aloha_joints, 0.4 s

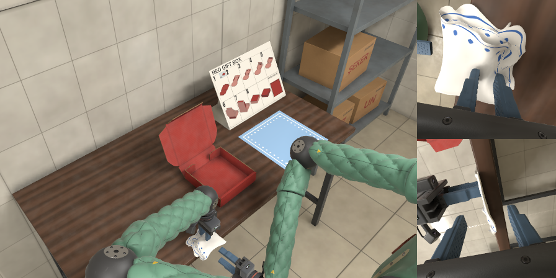R joints 70 8 -128 110 -25 -112 30, 602 121 -1, 100 7 0, 0 1 -100, 58. L joints 94 34 -122 107 83 -61 -17, 703 109 14, 1 0 -100, 100 -3 1, 21. Torso joints 710. Base. Camera 128 654 1214, 53 -52 -68, -70 -71 0
[1.643, 0.587, -2.122, 1.872, 1.454, -1.063, -0.299, 0.19, 1.225, 0.134, -2.240, 1.926, -0.435, -1.962, 0.529, 0.53, 0.710, 0.000, 0.000, 0.000]

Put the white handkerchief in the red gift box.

[1.651, 0.596, -2.116, 1.886, 1.460, -1.073, -0.297, 0.19, 1.225, 0.134, -2.240, 1.926, -0.435, -1.963, 0.528, 0.53, 0.710, 0.000, 0.000, 0.000]
